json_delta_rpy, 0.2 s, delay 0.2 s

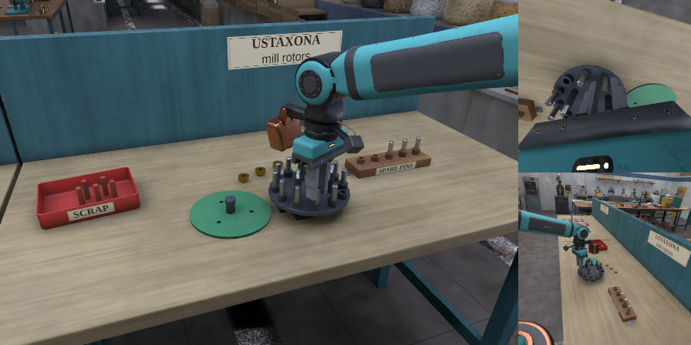R 547 -63 883, -1 0 -100, 13 99 0, 22. Base. Camera 225 545 1294, 53 -70 -48, -79 -61 0

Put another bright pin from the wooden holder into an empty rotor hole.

{"arm": {"position": {"x": -2.4, "y": -40.0, "z": 16.5}, "rotation": {"roll": -0.1, "pitch": 0.3, "yaw": -1.0}}}
